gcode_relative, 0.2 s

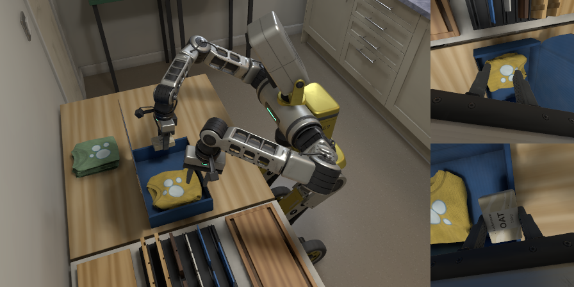R 513 -71 99, 14 1 -99, 5 -100 0, 51. L 470 229 201, 24 -11 -96, 90 -34 27, 40. Base. Camera 628 894 1052, -22 -66 -71, -94 33 -2

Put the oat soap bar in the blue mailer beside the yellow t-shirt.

T1 G91 G1 X-0.5 Y16.5 Z-0.7 A-0.1 B0.2 C-1.1 S45.2
